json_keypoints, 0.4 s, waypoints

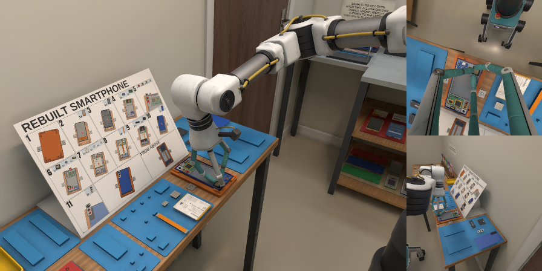R 464 -74 27, -16 -20 -97, 26 94 -24, 10, tips 0 -7 197, 13 0 198, -13 5 199. Base. Camera 149 524 612, 44 -72 -54, -85 -53 1
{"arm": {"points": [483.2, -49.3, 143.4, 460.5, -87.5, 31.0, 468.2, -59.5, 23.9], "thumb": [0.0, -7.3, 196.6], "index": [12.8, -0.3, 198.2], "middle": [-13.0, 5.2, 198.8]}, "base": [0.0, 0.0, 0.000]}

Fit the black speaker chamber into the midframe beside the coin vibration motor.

{"arm": {"points": [483.3, -49.3, 143.4, 457.8, -97.7, 33.5, 471.2, -49.4, 21.3], "thumb": [0.0, -21.3, 199.6], "index": [19.4, 11.2, 199.1], "middle": [-19.9, 10.9, 199.5]}, "base": [0.0, -0.1, 0.000]}
